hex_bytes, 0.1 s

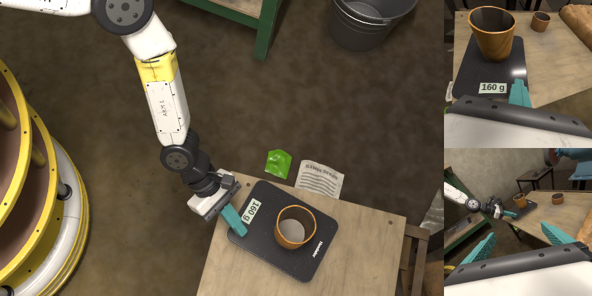R -151 1092 40, 68 44 58, 57 17 -80, 110. L 88 1283 291, 51 72 -47, -68 0 -74, 0. Camera 1319, 3 93 36, 100 -4 0

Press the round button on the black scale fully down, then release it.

80080080080080080000083D8007A77F880080BFFF
